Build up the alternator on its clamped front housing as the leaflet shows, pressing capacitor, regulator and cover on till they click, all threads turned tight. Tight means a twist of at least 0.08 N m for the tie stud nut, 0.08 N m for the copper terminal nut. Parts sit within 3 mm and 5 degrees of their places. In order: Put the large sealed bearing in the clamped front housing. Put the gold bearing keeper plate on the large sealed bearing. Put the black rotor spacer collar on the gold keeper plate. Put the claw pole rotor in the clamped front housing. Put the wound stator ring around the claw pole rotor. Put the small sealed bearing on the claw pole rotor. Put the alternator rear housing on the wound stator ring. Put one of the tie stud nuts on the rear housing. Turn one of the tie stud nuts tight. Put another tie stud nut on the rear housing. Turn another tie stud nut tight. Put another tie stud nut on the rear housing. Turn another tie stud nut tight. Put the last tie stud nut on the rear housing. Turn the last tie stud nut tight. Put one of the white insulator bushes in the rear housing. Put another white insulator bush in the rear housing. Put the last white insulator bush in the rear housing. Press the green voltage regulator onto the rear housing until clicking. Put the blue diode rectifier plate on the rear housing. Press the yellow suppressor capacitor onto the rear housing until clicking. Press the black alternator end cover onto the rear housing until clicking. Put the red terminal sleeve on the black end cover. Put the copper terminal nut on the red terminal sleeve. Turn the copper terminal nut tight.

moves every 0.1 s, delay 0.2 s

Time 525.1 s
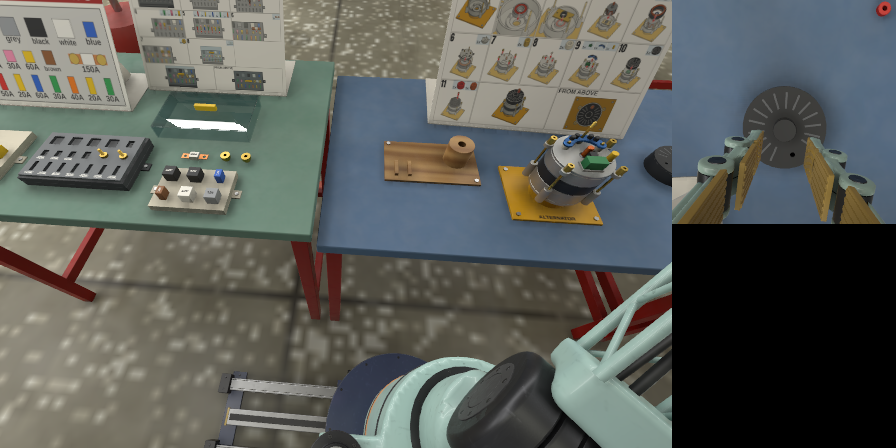C558 R733624396500600500471500404047e650495325

R500510500
R501519500500498500500
R501526500500496500500
R501530499500495500500
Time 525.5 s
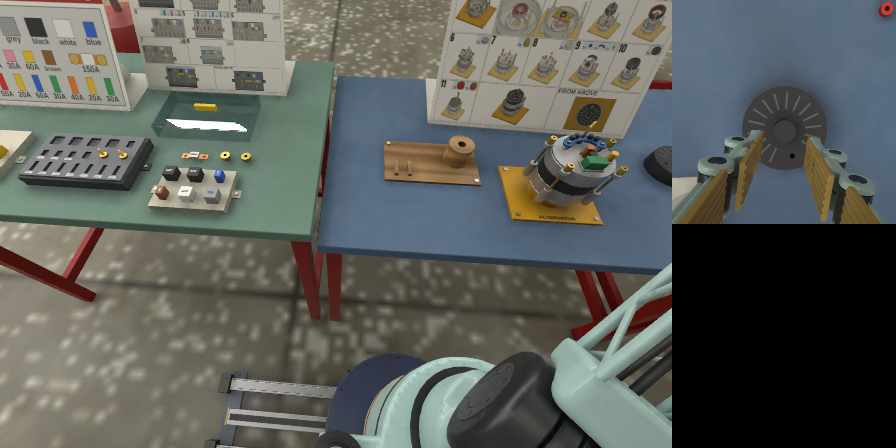C558 R733627396500600500472500404047e651497326

R501530499500496499500
R501526499501497499500
R500522500
R500514499
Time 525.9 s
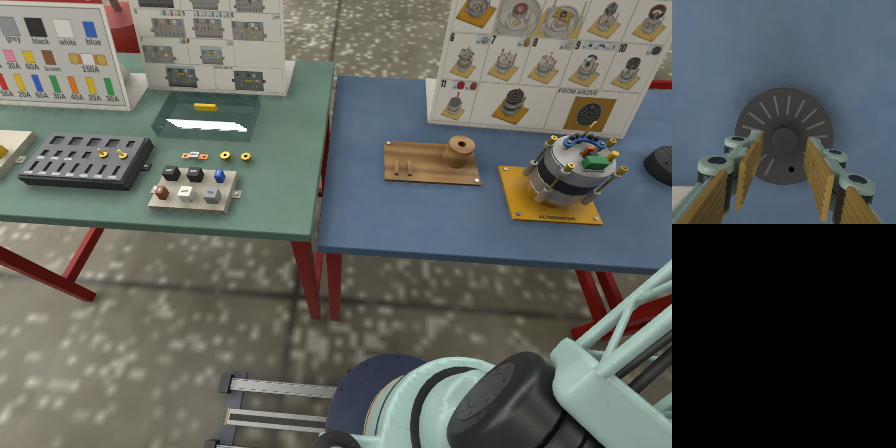C558 R734639396500600499478499402047e654501328

R500508500500500500475
R500504500
hold
R500500500
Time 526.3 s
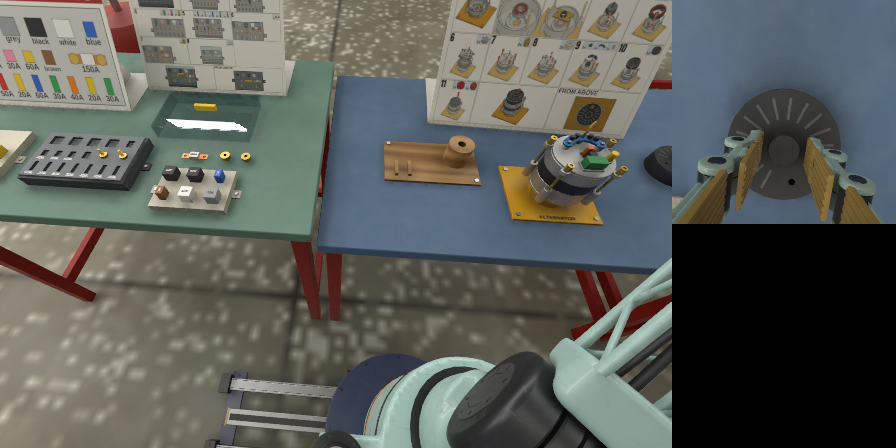C558 R734645396500600500479500402047e655503329

hold
hold
hold
hold
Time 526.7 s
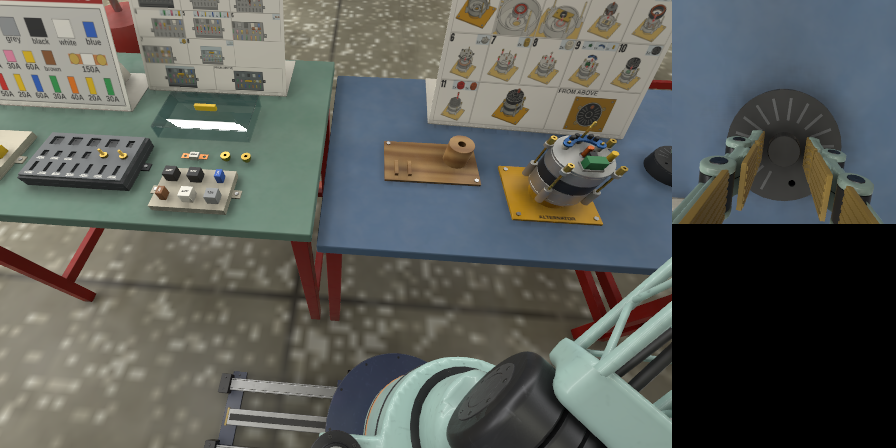C558 R734645396500600500479500402033e655503329

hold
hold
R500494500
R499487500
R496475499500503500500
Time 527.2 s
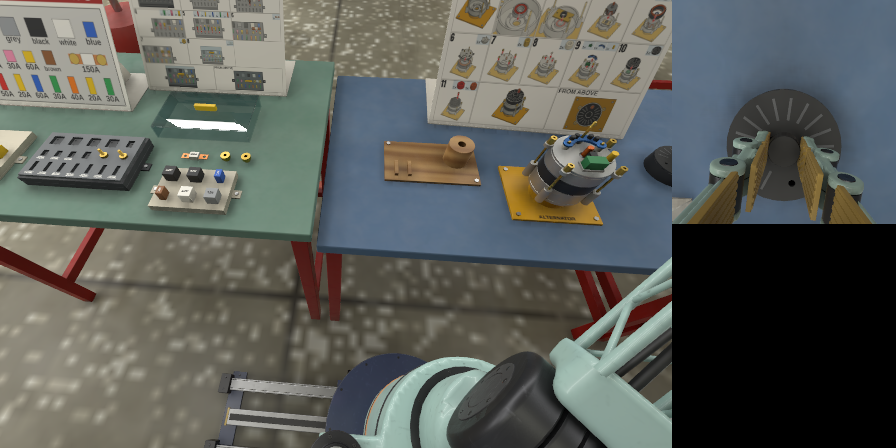C558 R734645396500600500479500402032e655503329

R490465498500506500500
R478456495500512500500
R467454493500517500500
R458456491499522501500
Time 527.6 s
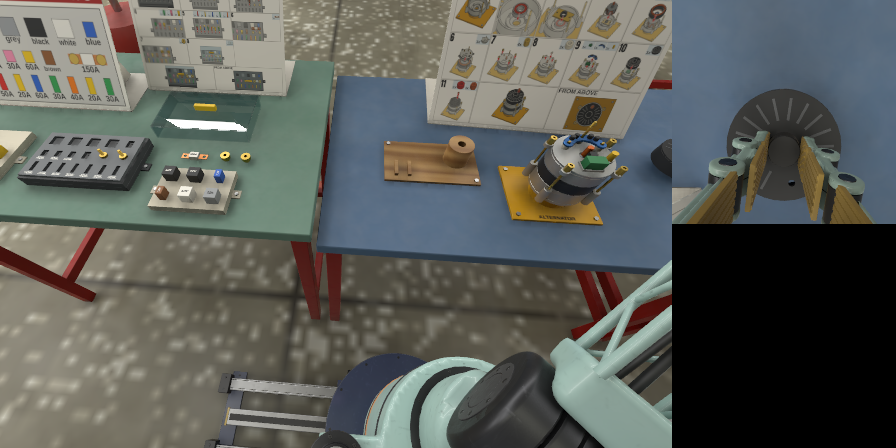C558 R731634395500600500473500404034e649494325

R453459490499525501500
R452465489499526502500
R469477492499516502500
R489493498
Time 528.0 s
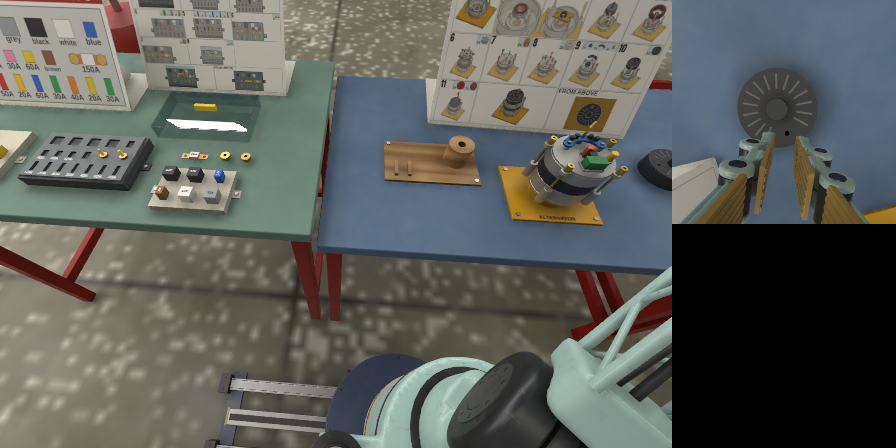C558 R713616391502600501443502418022e633476317

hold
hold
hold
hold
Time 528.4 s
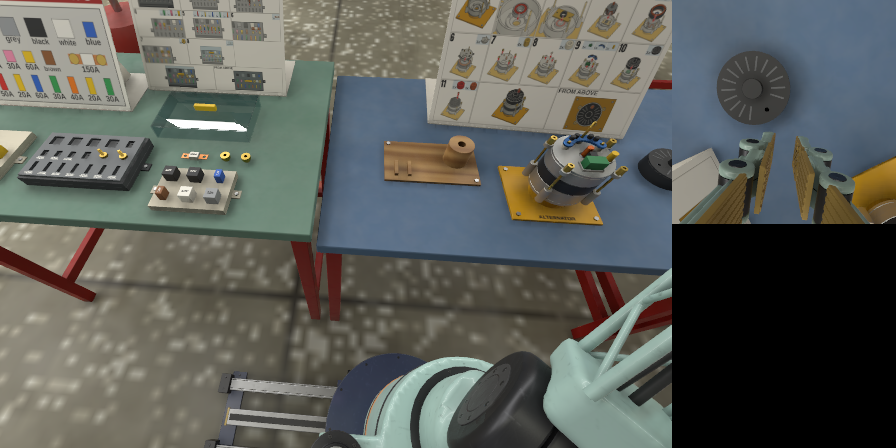C558 R708612390501600500436501423021e631474317

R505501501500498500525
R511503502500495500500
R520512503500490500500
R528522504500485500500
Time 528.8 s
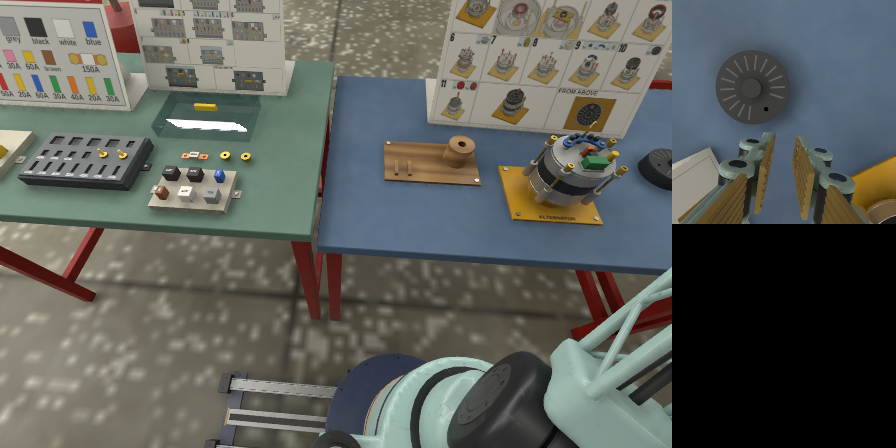C558 R709612390500600500438500422022e633476318

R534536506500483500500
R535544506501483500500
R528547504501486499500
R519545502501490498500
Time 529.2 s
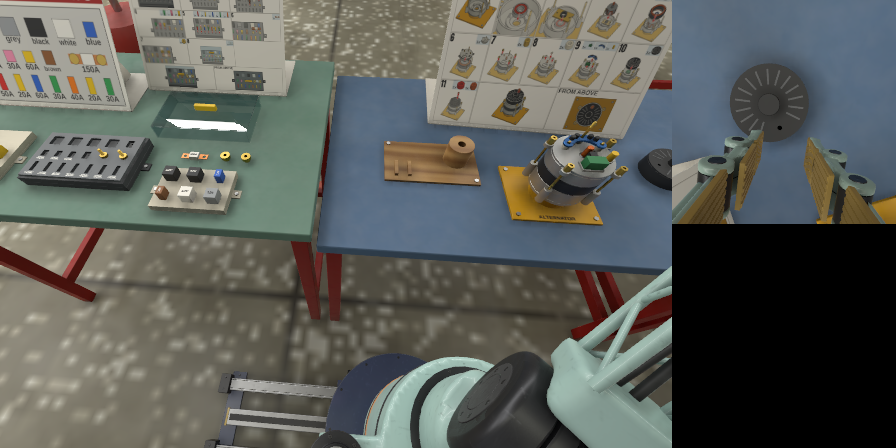C558 R721623392499600499456499410047e645488323

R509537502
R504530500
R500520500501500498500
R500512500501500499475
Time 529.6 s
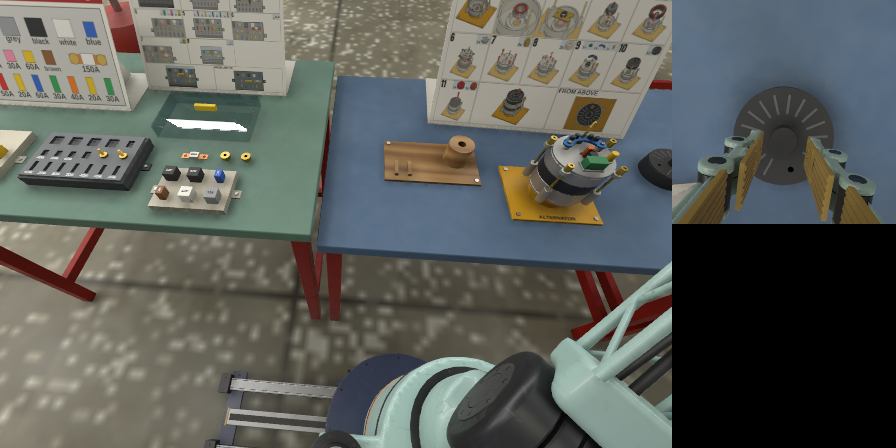C558 R728641393498600499467499406047e652498327

R499506500
hold
R500500500500500499500
hold
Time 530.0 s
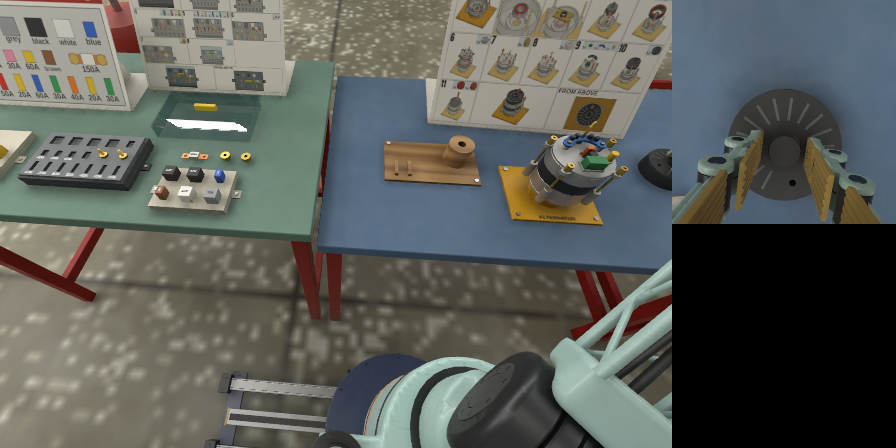C558 R728645393499600500467500406040e652499327

R500500500
hold
hold
R500495500
R499489500
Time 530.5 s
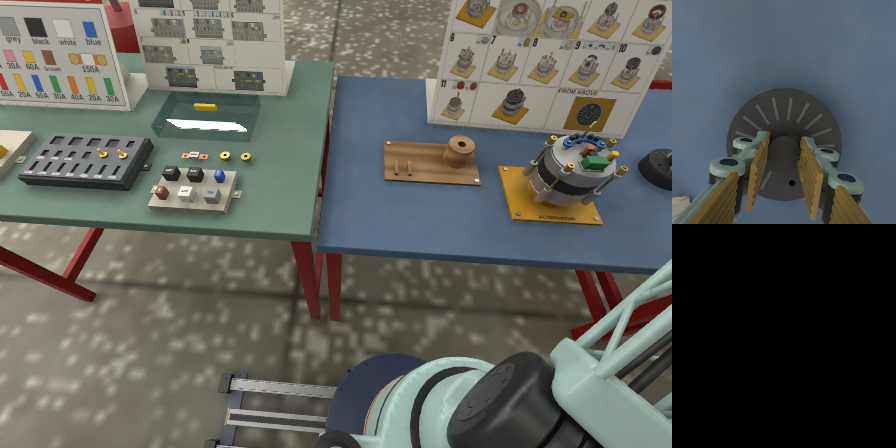C558 R728645393500600500467500406032e652498327

R492483499500504500500
R485480497500509500500
R475474495500514500500
R466469493499517501500
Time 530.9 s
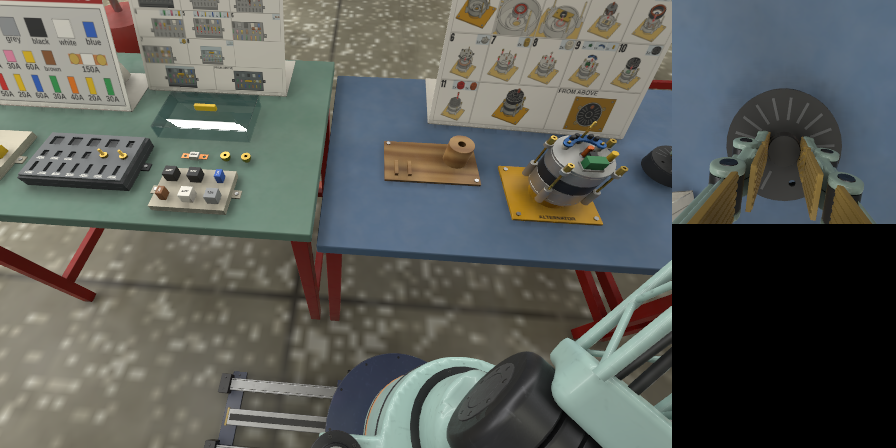C558 R726641393500600500463500407032e648493325

R458463491499521501500
R454461490499524502500
R451459490499526502500
R451460491499526503500
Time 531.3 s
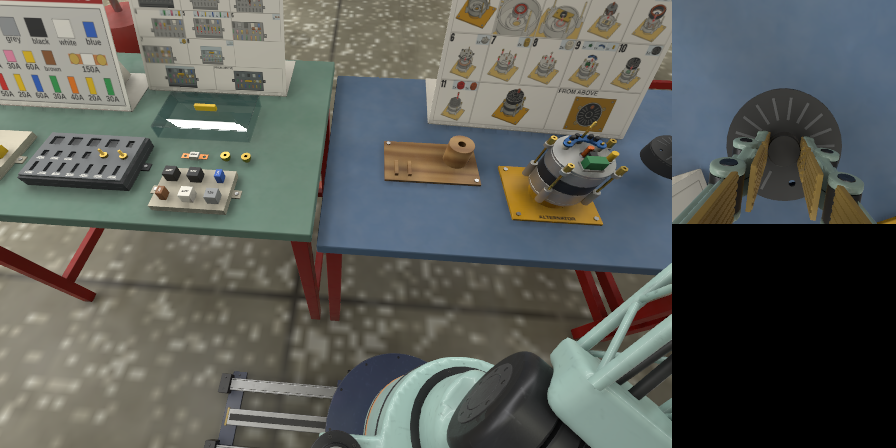C558 R712627389502600501439502421032e635478319

R450461490499526503500
R450462489499526503500
R449463489499527503500
R449463489498528503500
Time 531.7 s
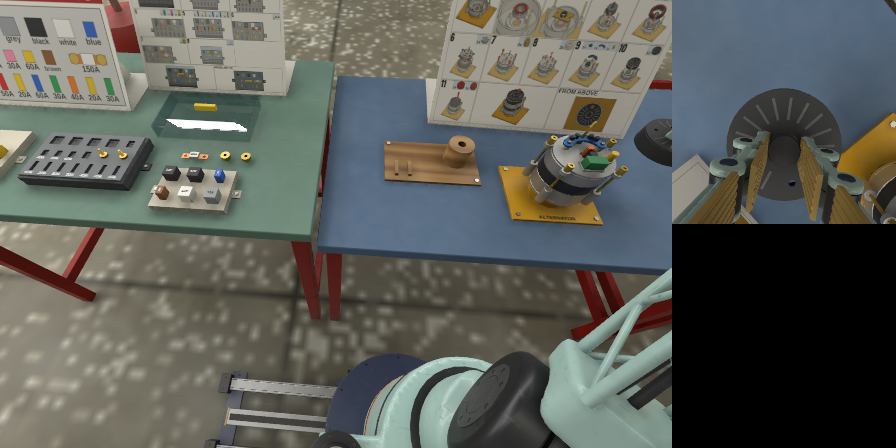C558 R691611385502600502414503449032e617463310

R448465489498528503500
R447467490499528503500
R448470490499527503500
R450473490499526503500
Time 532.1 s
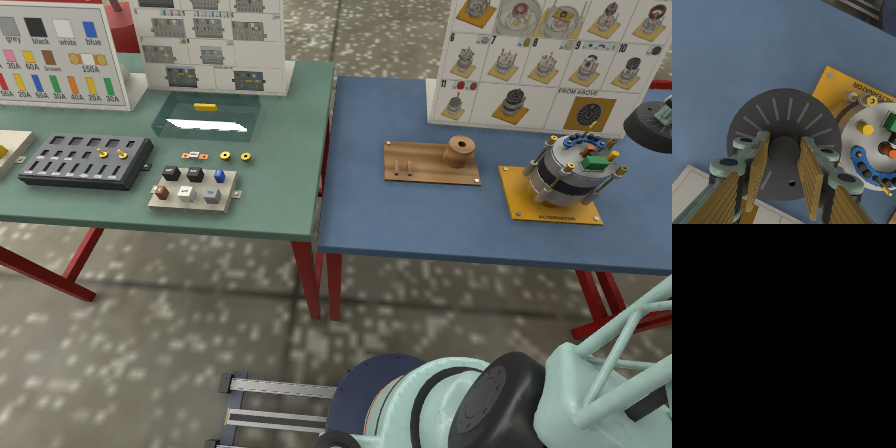C558 R670596381502600501401502487032e600451300

R455480491499524503500
R461487492499521502500
R468497494499517502500
R475506495499514502500
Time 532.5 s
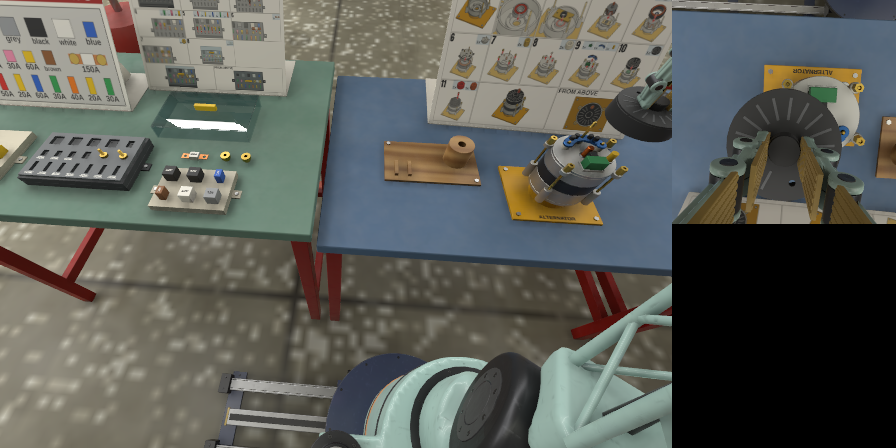C558 R650586377502600501403502524032e587444290

R484517497500509502500
R491524498500505502500
R497528499
R499527500
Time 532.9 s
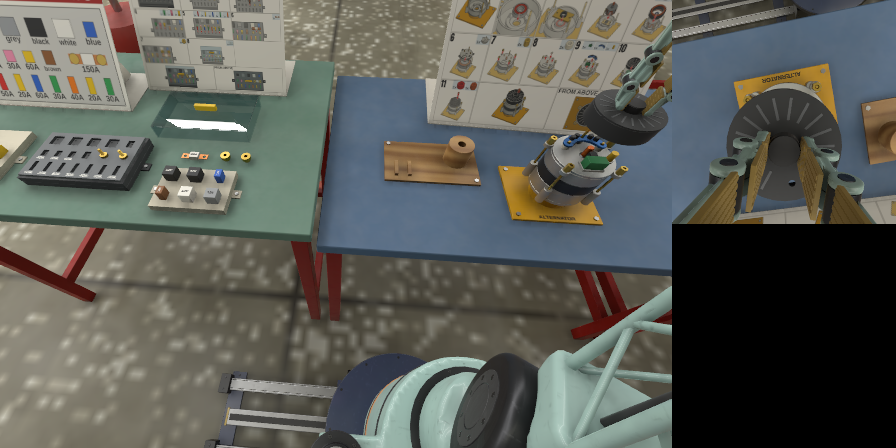C558 R640590375501600500409501540032e585444290

R500521500
R500513500
R500504500
hold
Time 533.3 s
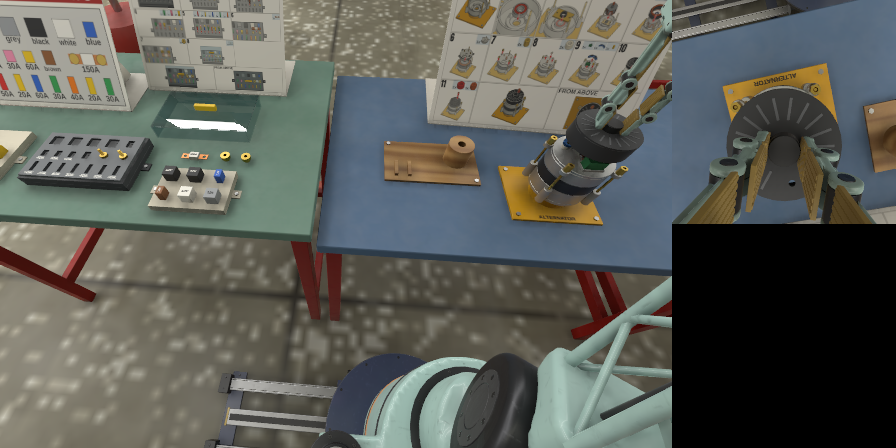C558 R640600374500600500409500541032e588446295

hold
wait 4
R500501500
R500502499
R500503499
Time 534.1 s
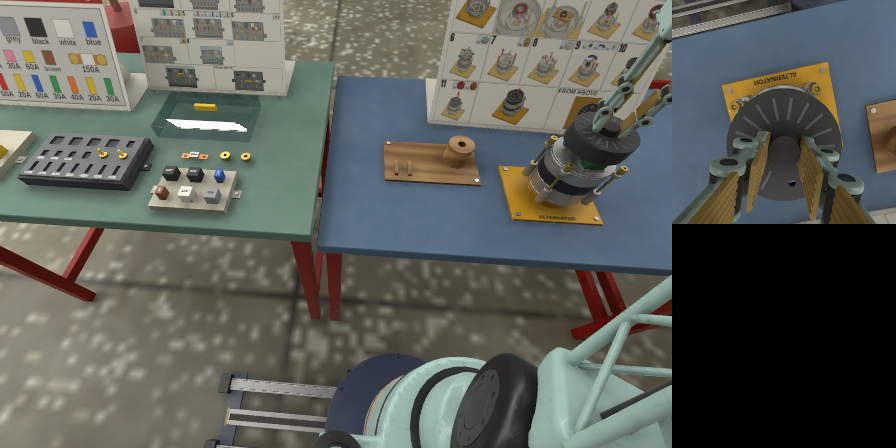C558 R640601374500600500409500541032e588446295

R500504500
R500505500
R500506500
R500506500
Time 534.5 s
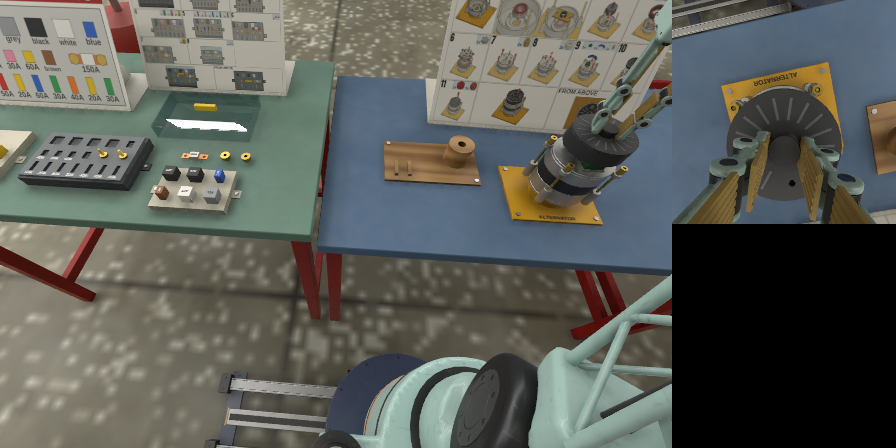C558 R640602374500600500409500541032e588446295

R500506500
R500505500
R500504500
R500505500
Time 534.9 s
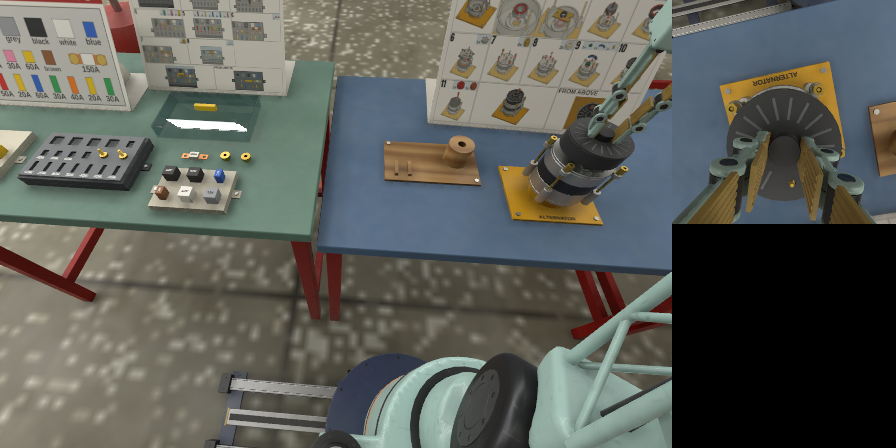C558 R640605374500600500409500541032e589447297

R500505500
R500505500
R500505500
R500504500
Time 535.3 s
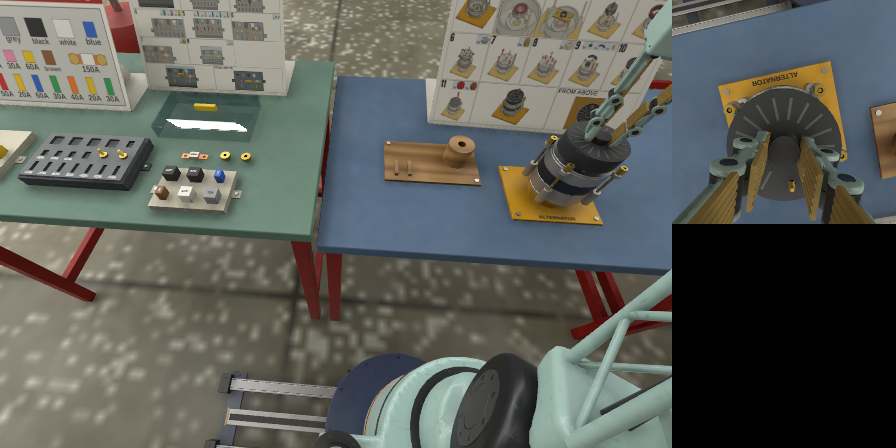C558 R640607374500600500409500541032e590448298

R500502500
hold
hold
R500501500
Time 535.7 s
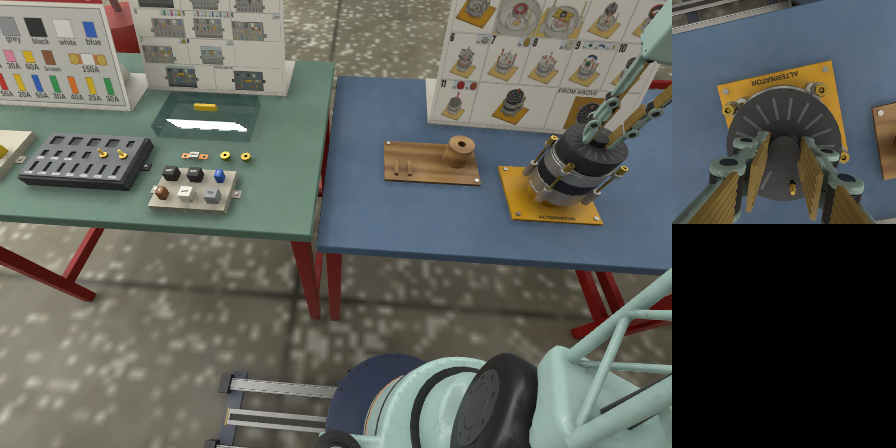C558 R640608374500600500409500541032e590448298

R500504500
R500506500
R500508500
R500510500
R500512500
R500514500
R500516500
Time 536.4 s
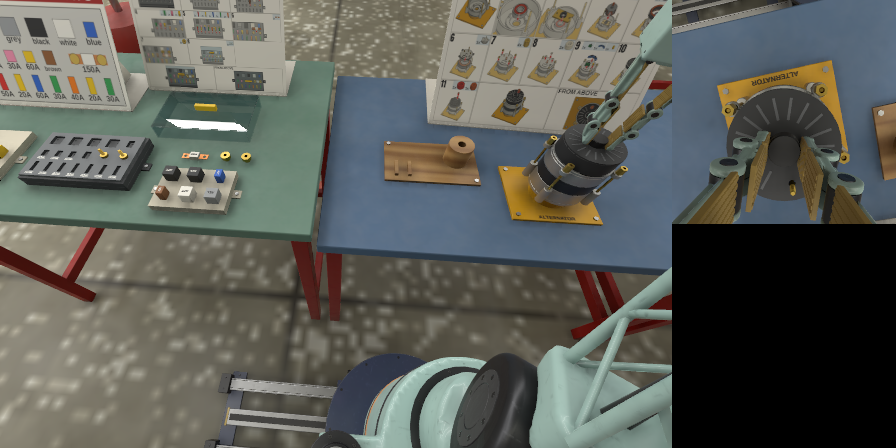C558 R640609375500600501409500541032e590448299

R500500501
R500500500
hold
R500500500
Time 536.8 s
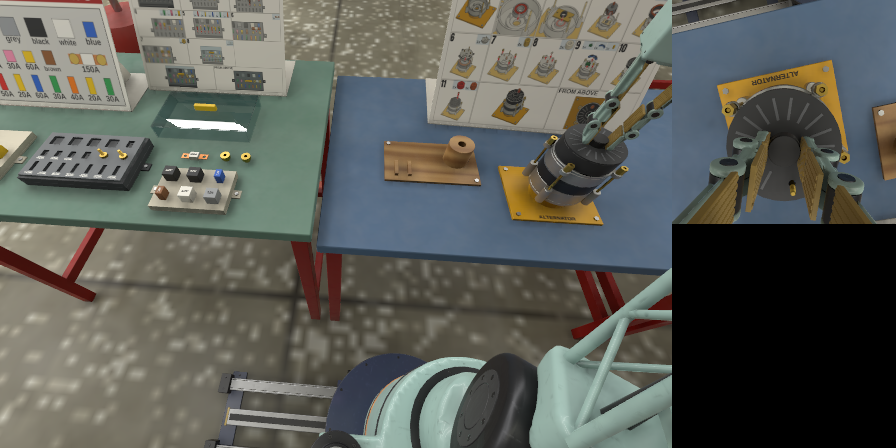C558 R640609374500600500409500541032e590448299

hold
hold
R500499500
R500497499
hold
R500497500
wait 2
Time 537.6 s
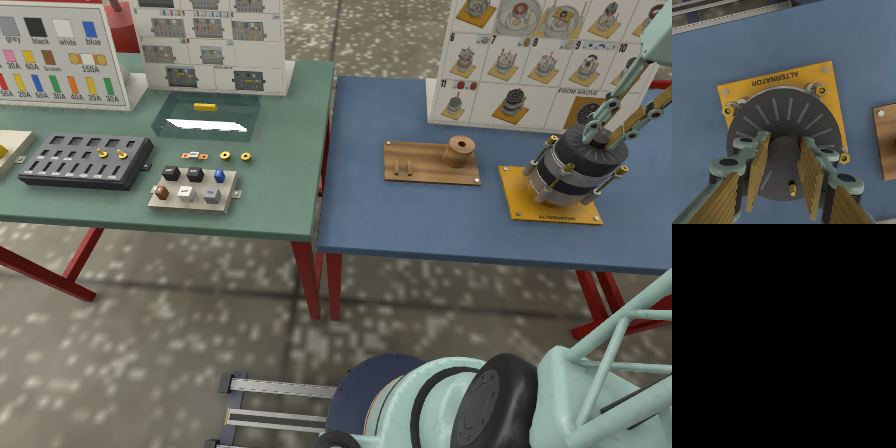C558 R640609374500600500409500541032e590448298

hold
R500500500
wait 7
R500500500500500500511
hold
hold
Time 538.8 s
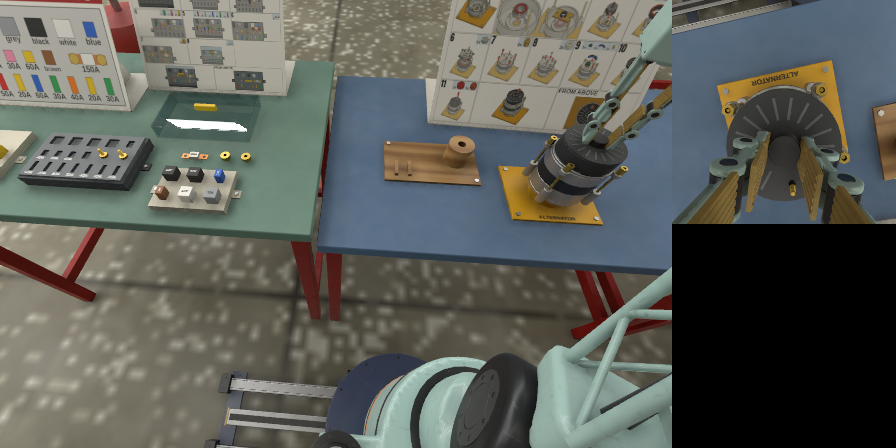C558 R640609374500600500409500541032e590448299

hold
hold
hold
R500493500
R500486500
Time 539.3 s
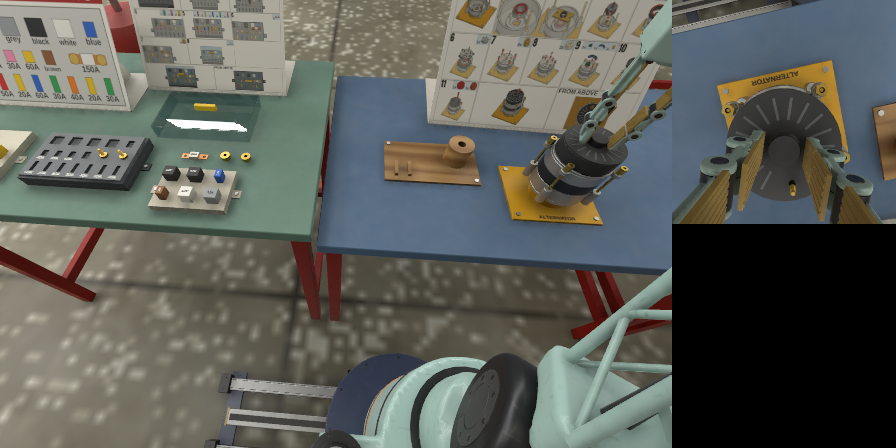C558 R640609374500600500409500541044e590448299

R502480499
R506480499500500500488
R518485497
R530492494
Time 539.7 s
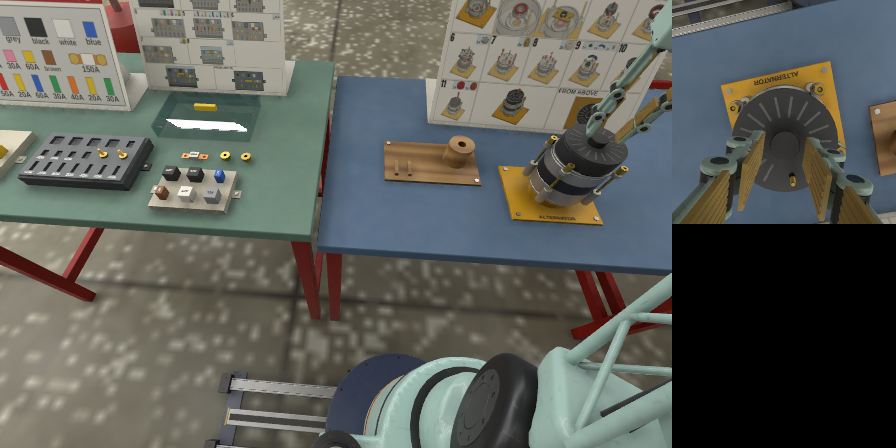C558 R641602374500600501409500541044e588446295

R545500493
R554505491
R560510490
R562512489
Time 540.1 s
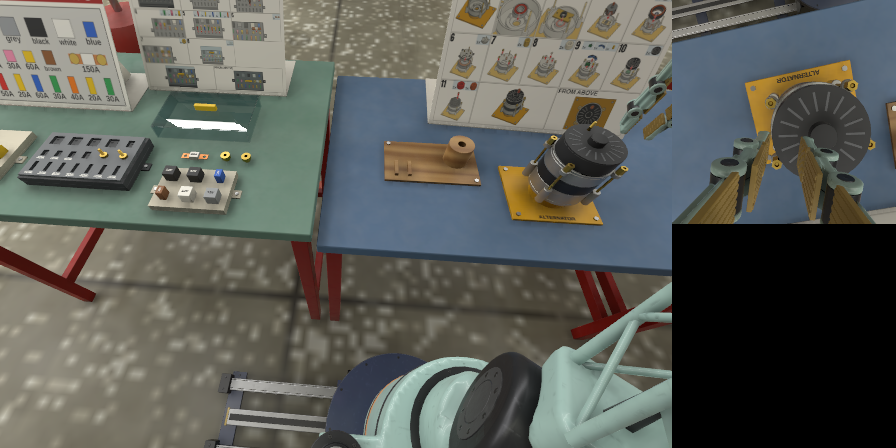C558 R658600371499600501409499541032e597449295

R562514489
R561516489
R560518489
R561519489500499497500
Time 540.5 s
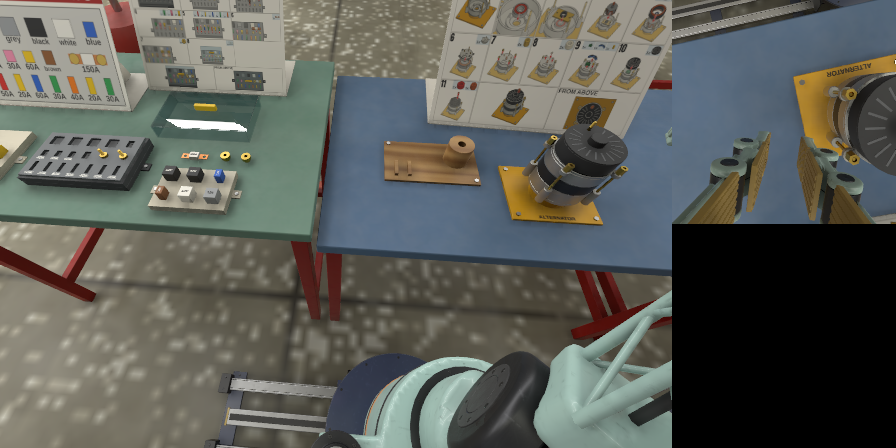C558 R683606367498600501409498541032e613456299

R561520490
R560520490
R559521490
R559522490
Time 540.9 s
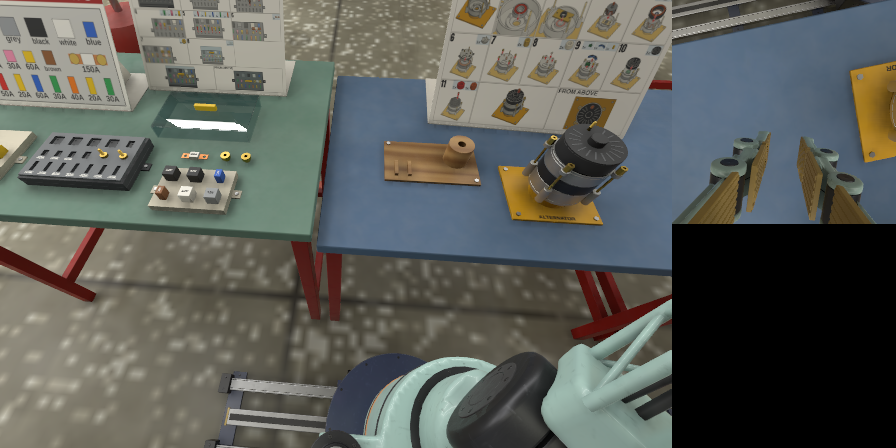C558 R708614363498600501408498540032e631466302

R559524490
R559525490
R559525490
R558526490
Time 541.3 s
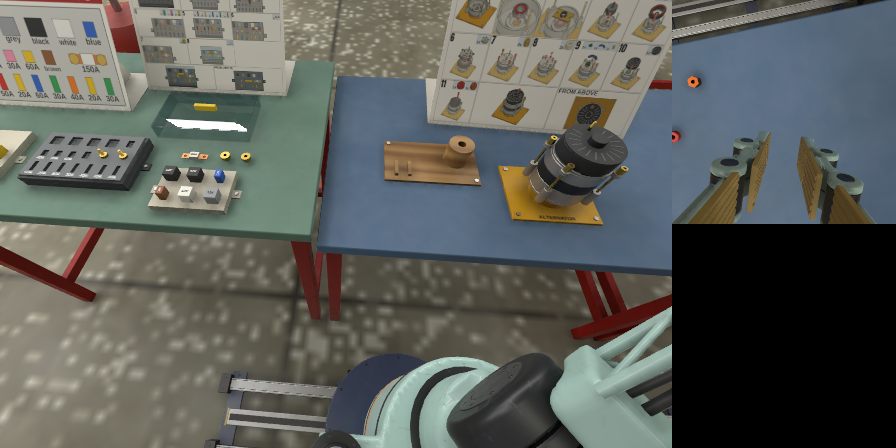C558 R733623359498600500409498540032e648479303

R557528491500499497500
R555529491
R549529492
R542528493
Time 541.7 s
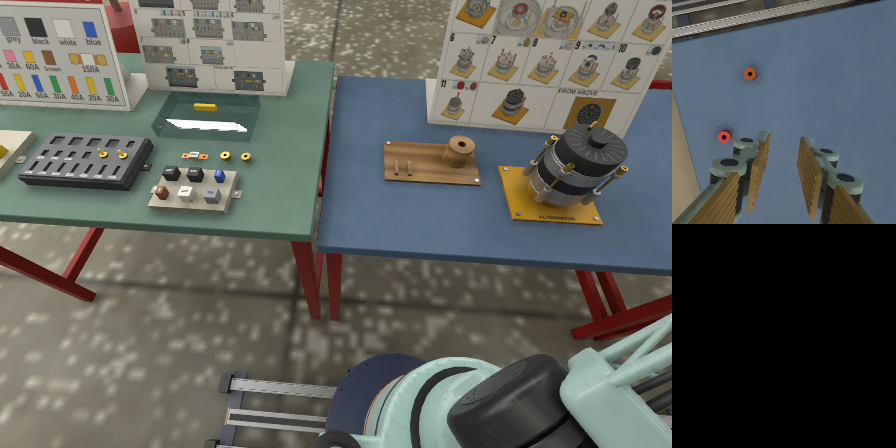C558 R756634354498600500408498539032e666496304

R532526495
R523522497
R513516499
R506511500
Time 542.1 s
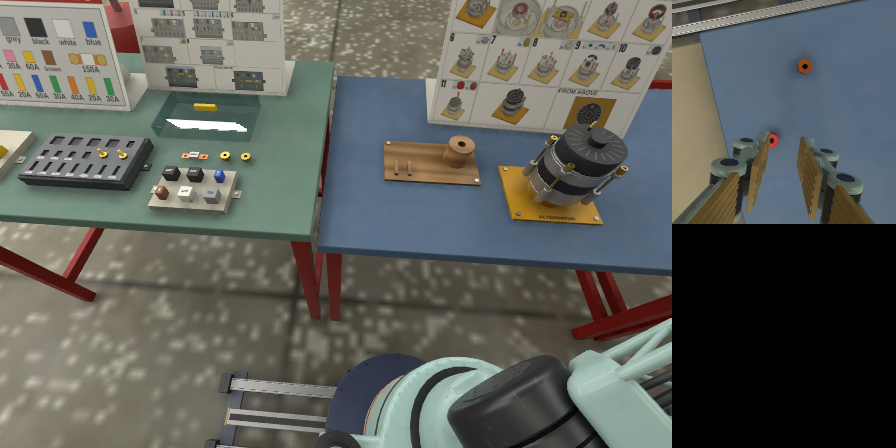C558 R770644352498600500408498539032e676509304

R502506500500500498500
hold
hold
hold
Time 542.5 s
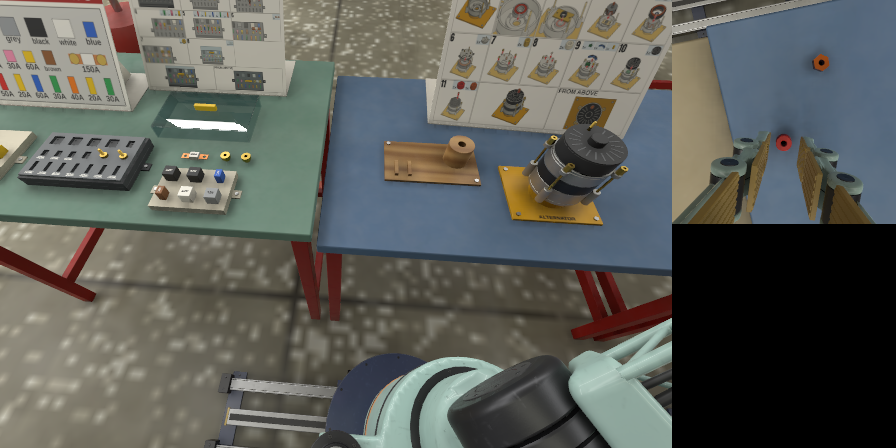C558 R772647352499600500408499539032e677511304

R500504501
R500508501
R500513500
R500514500
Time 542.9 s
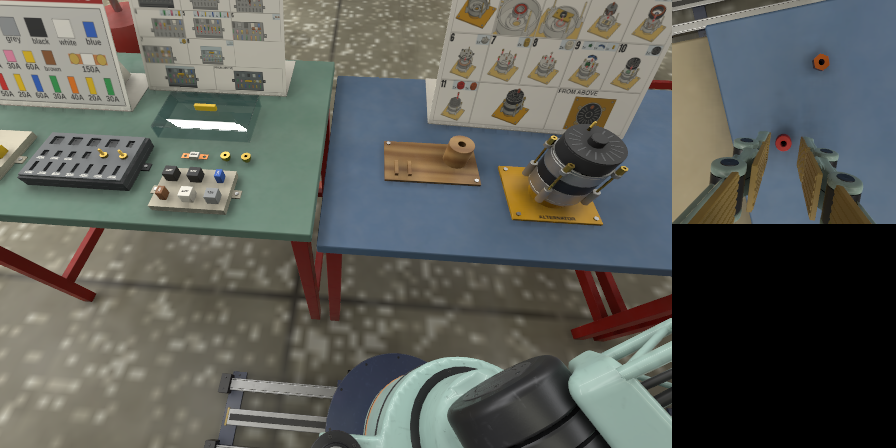C558 R772649352500600500408500539032e677511305

R500513500
R500508500500500500477
R500503500
hold
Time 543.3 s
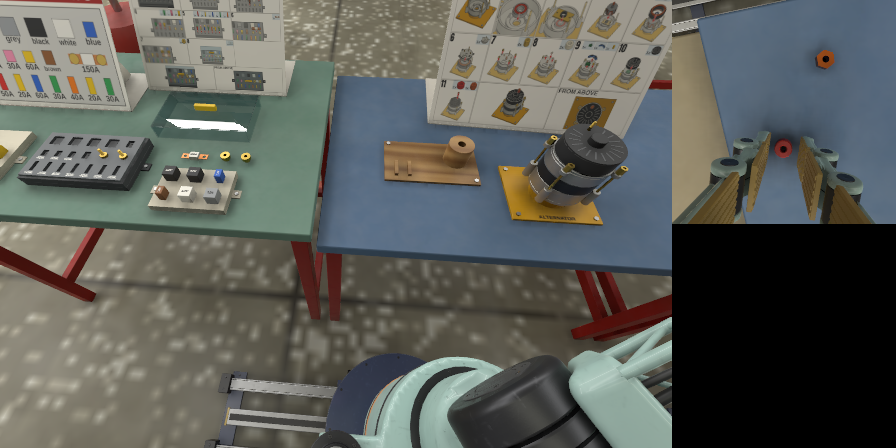C558 R772654352500600500408500539032e679514305

hold
hold
hold
hold
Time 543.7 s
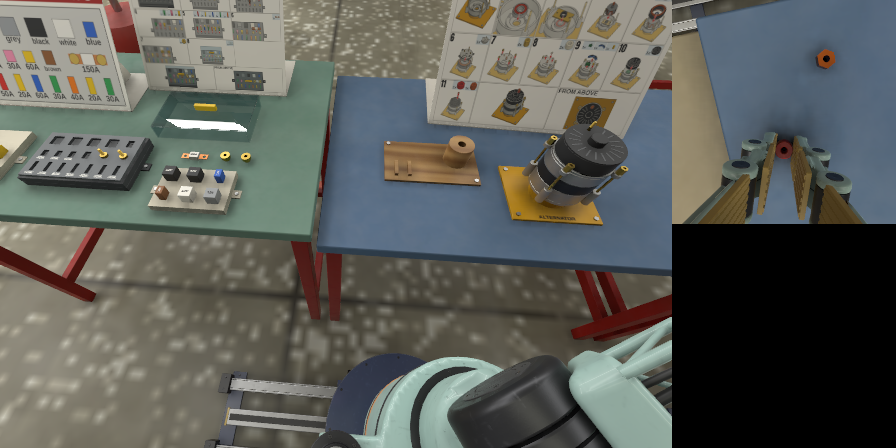C558 R772654352500600500408500539017e679514305

hold
R500494500
R499488500
R492479502
R483475504
R468470508
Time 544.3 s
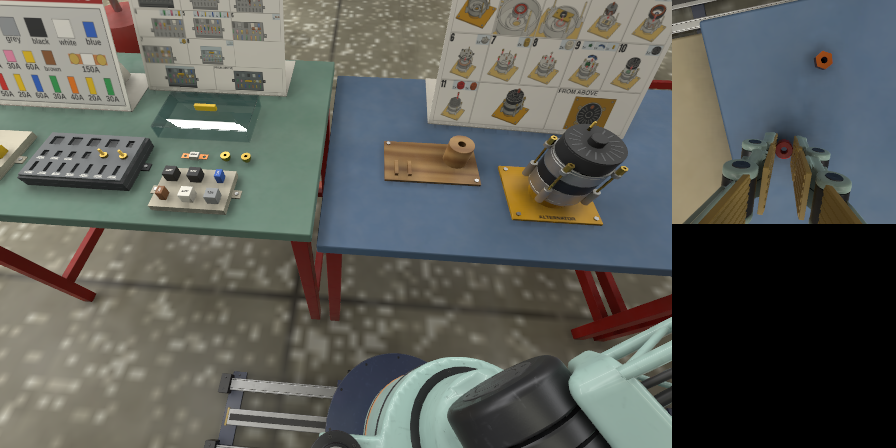C558 R771650352500600500408500540017e677510305

R456468511
R447468514
R444470514
R442472515
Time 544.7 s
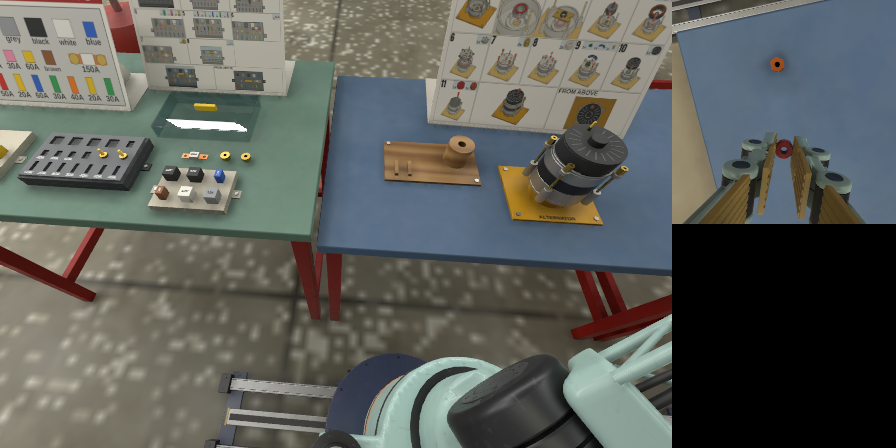C558 R754637356502600501408502540017e663494305

R441474515499501503500
R440475515
R440476515
R440476515
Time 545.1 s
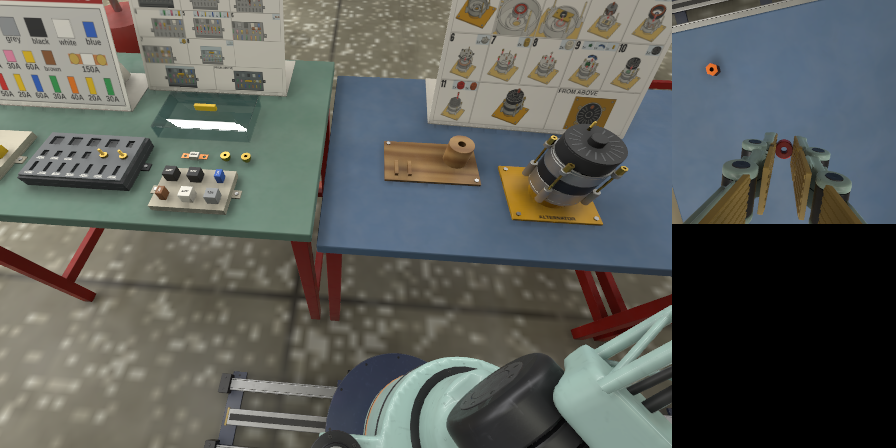C558 R730626362502600500409502541017e645478306

R440477515
R439478515
R439479516
R439480516
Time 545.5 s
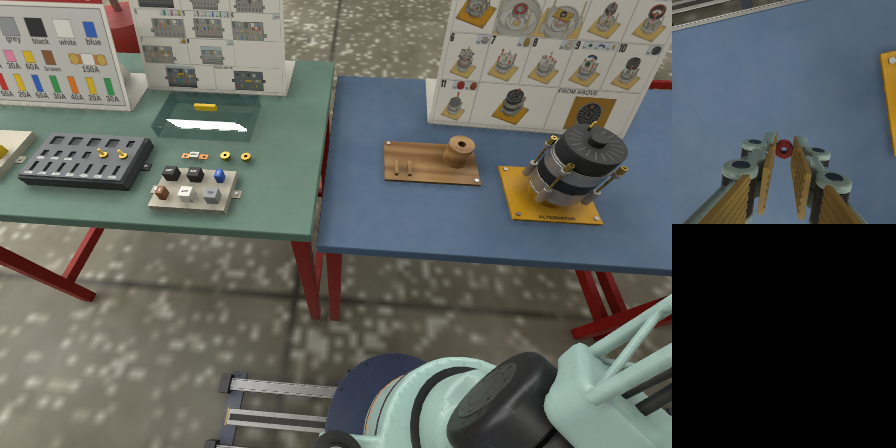C558 R704616369502600500409502541017e628466305

R439480516
R439481516
R439482516
R439483516500501503500
